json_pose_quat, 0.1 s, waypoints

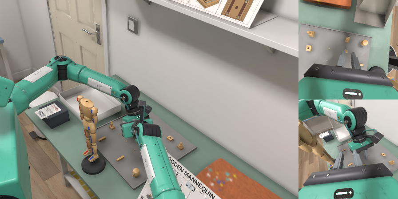R 533 135 1063, 1 87 -49, 100 -1 0, 31. L 606 176 917, 13 -43 -89, -96 -29 0, 20. Base. Camera 247 -639 1795, 34 73 -60, 92 -39 5
{"right": {"position": [0.533, 0.135, 1.063], "rotation": [0.355, -0.615, -0.607, -0.357], "gripper": 0.031}, "left": {"position": [0.606, 0.176, 0.917], "rotation": [0.138, 0.783, -0.578, 0.184], "gripper": 0.020}, "base": [0.000, 0.000, 0.000]}

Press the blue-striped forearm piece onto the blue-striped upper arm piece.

{"right": {"position": [0.531, 0.135, 1.064]}, "left": {"position": [0.614, 0.169, 0.902], "rotation": [0.139, 0.782, -0.576, 0.194]}, "base": [0.000, -0.001, 0.000]}
